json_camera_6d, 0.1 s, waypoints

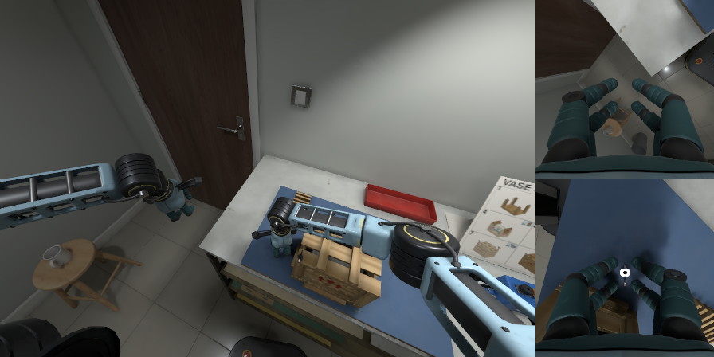R 41 248 694, 0 69 72, -17 -71 68, 16, tips 18 -16 131, 19 16 131, -19 17 131, -19 -17 131. L -251 77 572, -2 37 93, 36 87 -34, 18, tips 18 17 131, 19 -17 131, -19 -18 131, -19 18 131. Base. Camera 710, 0 -69 -72
{"right": {"position": [0.041, 0.248, 0.694], "rotation": [-0.985, 0.125, -0.117, -0.171, -0.712, 0.681], "gripper": 0.016, "thumb": [0.018, -0.016, 0.131], "index": [0.019, 0.016, 0.131], "middle": [-0.019, 0.017, 0.131], "ring": [-0.019, -0.017, 0.131]}, "left": {"position": [-0.251, 0.077, 0.572], "rotation": [0.931, -0.333, 0.149, 0.364, 0.868, -0.337], "gripper": 0.018, "thumb": [0.018, 0.017, 0.131], "index": [0.019, -0.017, 0.131], "middle": [-0.019, -0.018, 0.131], "ring": [-0.019, 0.018, 0.131]}, "base": [0.000, 0.000, 0.000]}

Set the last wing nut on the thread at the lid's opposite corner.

{"right": {"position": [0.041, 0.249, 0.695], "rotation": [-0.985, 0.128, -0.119, -0.175, -0.712, 0.680], "gripper": 0.011, "thumb": [0.018, -0.011, 0.131], "index": [0.019, 0.011, 0.131], "middle": [-0.019, 0.012, 0.131], "ring": [-0.019, -0.011, 0.131]}, "left": {"position": [-0.251, 0.077, 0.572], "rotation": [0.932, -0.332, 0.145, 0.362, 0.866, -0.344], "gripper": 0.018, "thumb": [0.018, 0.017, 0.131], "index": [0.019, -0.017, 0.131], "middle": [-0.019, -0.018, 0.131], "ring": [-0.019, 0.018, 0.131]}, "base": [0.000, 0.000, 0.000]}
